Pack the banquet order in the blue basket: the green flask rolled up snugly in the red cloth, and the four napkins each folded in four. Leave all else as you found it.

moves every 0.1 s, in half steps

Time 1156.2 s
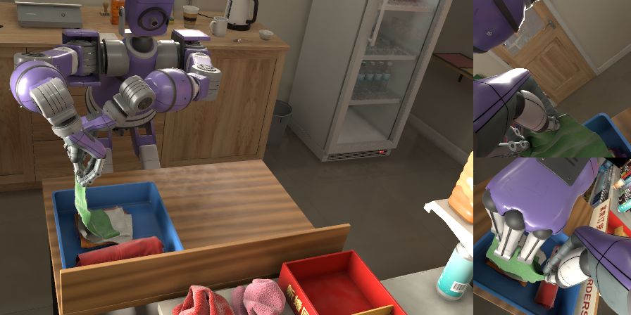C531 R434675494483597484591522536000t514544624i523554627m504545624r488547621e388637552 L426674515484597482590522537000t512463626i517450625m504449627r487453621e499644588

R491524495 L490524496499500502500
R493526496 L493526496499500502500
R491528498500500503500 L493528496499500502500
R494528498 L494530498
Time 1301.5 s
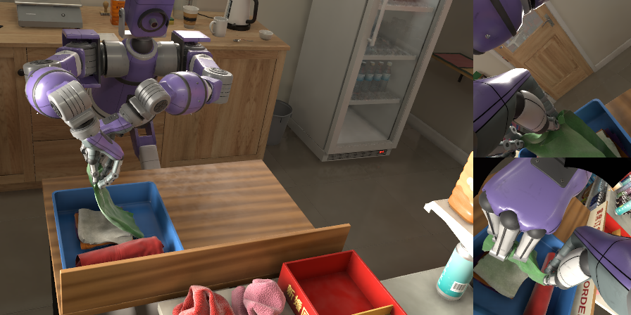C531 R444676495485598484591520536000t515540625i519553626m504549626r487547622e395641551 L436676516485597483591520537000t512463625i517450625m504448626r488453622e508645590

hold
hold
hold
R496494499 L498494499
R491490498 L493488496
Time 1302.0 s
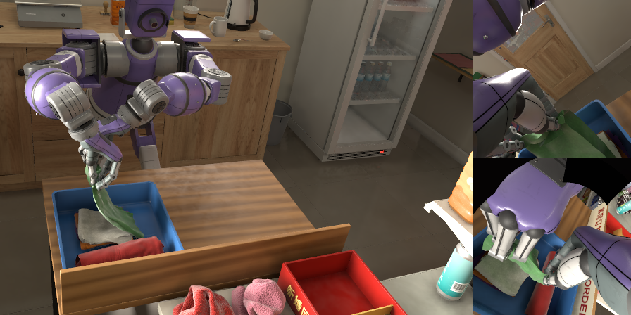C531 R443676495484598485591521537000t515540625i519553626m504549626r487547622e396641551 L435676516485597482591521536000t512463625i517450625m504448626r488453622e507645590

R490488496 L490484496
R490488496 L490486496e489484498
R491488495 L490488496e486484501
R490488496e506494500 L488486495e484482500
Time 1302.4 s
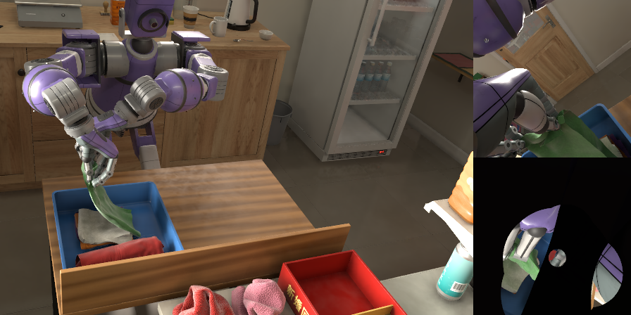C531 R441673494484598485591520536000t515540625i519553626m504549626r487547622e396639551 L433673515485597482591520536000t512463625i517450625m504448626r488453622e504643590

R490488496e503492503 L488486495
R488488495 L488488495
R488488495 L488488495
R490492496 L490490496
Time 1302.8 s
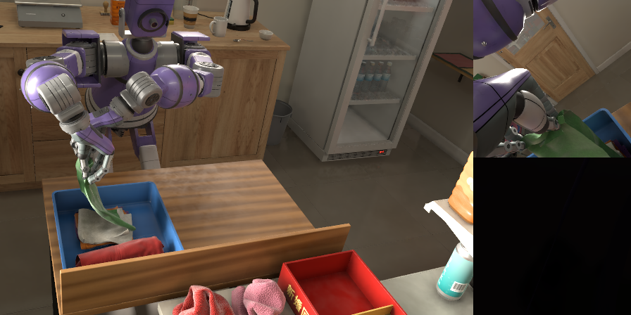C531 R439671493484598485591521537000t515540625i519553626m504549626r487547622e397638552 L431670514485597482591521536000t512463625i517450625m504448626r488453622e501641589

R493494496 L493492496
R498496499
L500500500
hold
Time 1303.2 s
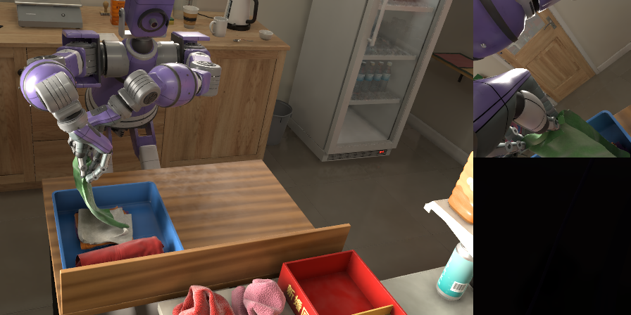C531 R438670493484598485591521537000t515540625i519553626m504549626r487547622e398637552 L430669514485597482591521536000t512463625i517450625m504448626r488453622e499640589

hold
hold
R509490502 L510490504
R519482509500500497500 L520480507501500498500
R528476511 L528476511
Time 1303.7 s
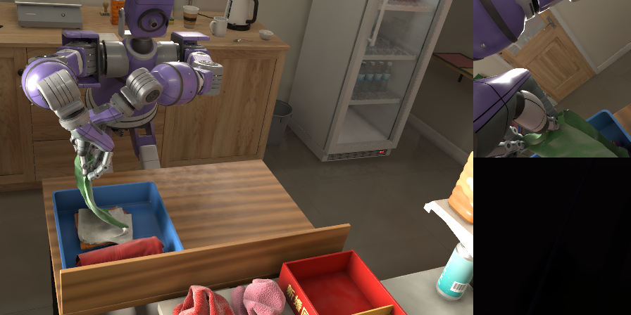C531 R440668493485598484591520537000t515540625i519553626m504549626r487547622e399636552 L432667514485597483591520536000t512463625i517450625m504448626r488453622e501639590

R526478512500500497500 L526478512503500497500
R528478511503498497500 L528480511
R528480511 L529480512501500496500
R532480512501500498500 L532480512
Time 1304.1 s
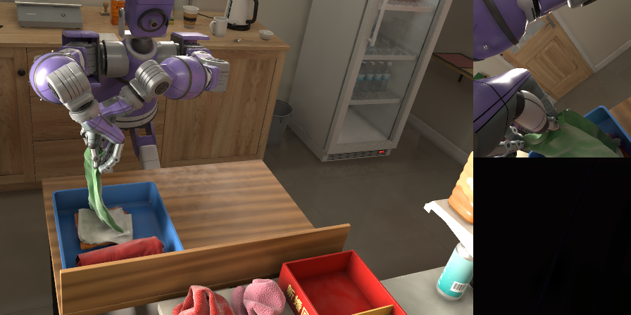C531 R446664496487598486591518537000t515540625i519553626m504549626r487547622e403634553 L438663517488598484591518537000t512463625i517450625m504448626r488453622e506637591

R531478513500500497500 L531480513501500498500
R532478515 L532480515501500498500
R535478515501500496500 L534480513503500497500e524480515
R538480514 L536480513e524482513
